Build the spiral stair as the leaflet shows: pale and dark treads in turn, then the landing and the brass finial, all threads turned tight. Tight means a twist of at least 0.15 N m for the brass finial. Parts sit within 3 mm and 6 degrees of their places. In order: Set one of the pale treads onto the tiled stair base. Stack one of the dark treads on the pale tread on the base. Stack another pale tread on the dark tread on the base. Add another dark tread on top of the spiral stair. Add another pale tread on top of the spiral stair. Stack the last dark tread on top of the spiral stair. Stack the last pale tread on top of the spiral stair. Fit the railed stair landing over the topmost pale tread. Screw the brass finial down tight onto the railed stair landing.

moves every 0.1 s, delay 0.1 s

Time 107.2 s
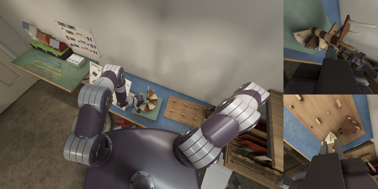C560 R634725325500600501572499570024e609605305 L515711351575560528557420521000e470607332

R499526500 L499500502
R499530500
R499525499 L499499500
R499515499
R499506499 L499499499
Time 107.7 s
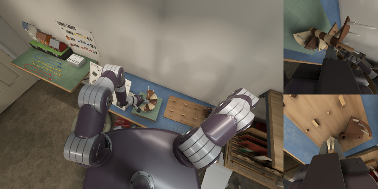C560 R634738325500600500571500570024e609618305 L515711352575560528557420521000e469607332

hold
hold
R499499499500500500476
hold
hold
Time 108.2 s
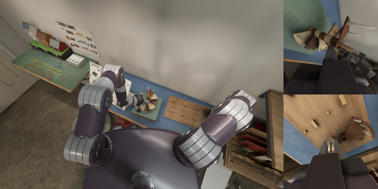C560 R634740325500600500571500570015e609619305 L515711352575560528557420521000e470607332

hold
hold
hold
R499483499 L499499500
R499467499 L499499501
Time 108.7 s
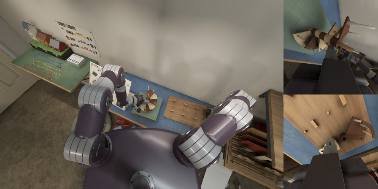C560 R634740325500600500571500570004e609619305 L515711352575560528557420521000e470607332

R499452499
R495445499
R484443504499499501500
R469448509499497501500
R453458516499494501500
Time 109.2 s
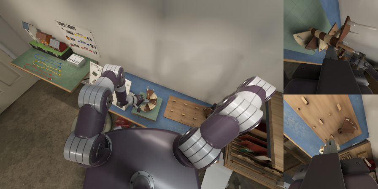C560 R630714327501600501570499571004e607597306 L515711353575560527557420521000e469607332

R442467520500492501500
R436472522500491501500
R435473522500491501500
R435473522500490501500
R435473522500489501500
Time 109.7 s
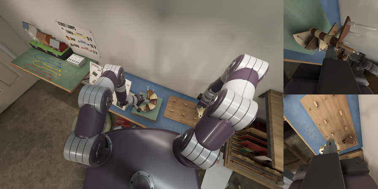C560 R601698338501600501560499580004e588577313 L515711353575560527557420521000e470607332

R435474522499488501500
R435474522499488501500
R435473522500488502500
R436473522500488502500
R435473522500488501500
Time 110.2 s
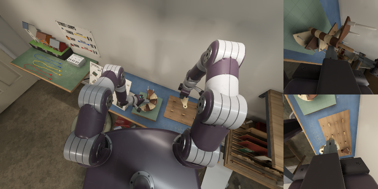C560 R572686348501600500544499590004e564566317 L515711353575560527557420521000e470607332

R435474522500488501500
R434476523500488501500
R434479524500488501500
R433484523500489501500
R432489524500490502500
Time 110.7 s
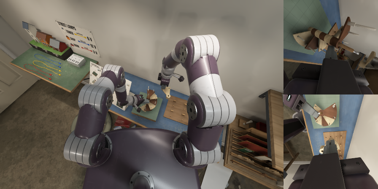C560 R536673361502600500521499598004e543561316 L515711353575560527557420521000e470607332

R432494524500491502500
R433498523500491501500
R443503519500493501500 L500499500
R457507514501495501500
R477511508 L500499500500500500500
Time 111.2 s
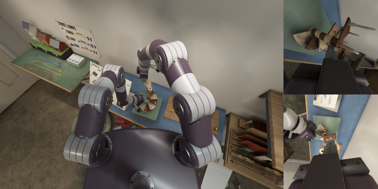C560 R506672372501600499508500600004e526571321 L516711353575560527557420521000e471607332

R491512503
R499510500
R500506499
hold
hold
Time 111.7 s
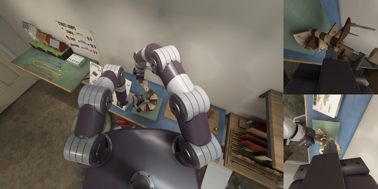C560 R500677374500600501506499600004e522577323 L515711353575560527557420521000e470607332

hold
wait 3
R501500499
R502500499
hold
hold
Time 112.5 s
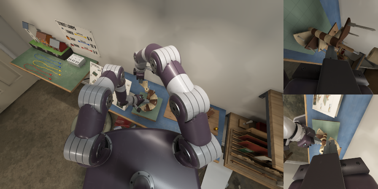C560 R500678374500600501506499600004e522577323 L515711353575560527557420521000e470607332

hold
R508500494500504500500
R516501491500507500500
R515504492
R509507495
R504510498
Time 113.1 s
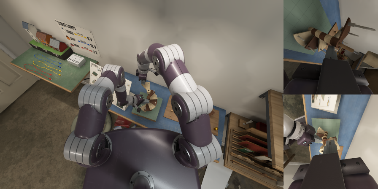C560 R505679372500600501512499599004e525575322 L515711353575560527557420521000e470607332

R501512499
R500511499
R500507498
R500503499
hold
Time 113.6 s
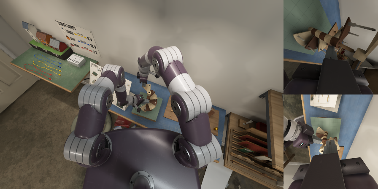C560 R506684371500600500512500599004e525578324 L515711353575560527557420521000e470607332

hold
hold
R499499498500498500500
R498499497500496500500
R498501498
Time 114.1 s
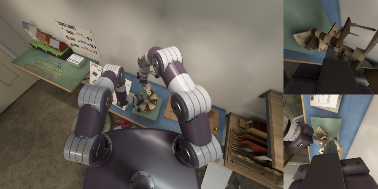C560 R505684371500600501510499599004e524578324 L515711353575560527557420521000e470607332

R500502499
R500503499
R500503499
R500503499
R501503499
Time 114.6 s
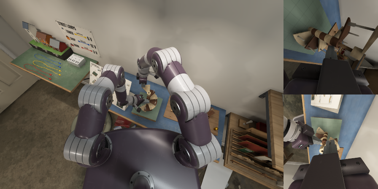C560 R505686371500600500509500600004e524579324 L515711353575560527557420521000e470607332

hold
hold
hold
R501505499
R501511498
R501515498
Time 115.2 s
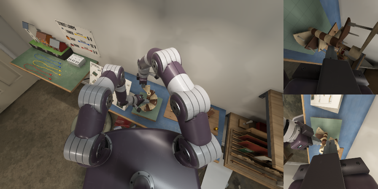C560 R505687371500600501509499600004e524580324 L515711353575560527557420521000e470607332

R501515498500499500500
R501515498
R501514498
R500511498
R500506499
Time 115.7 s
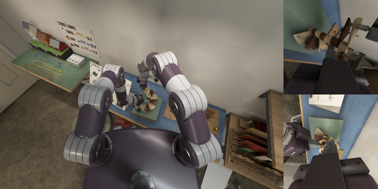C560 R505695371500600501508499600004e523586326 L515711353575560527557420521000e470607332

R501503499500499500500
hold
hold
R501501498500500500520 L500499496
R501499498 L500498493
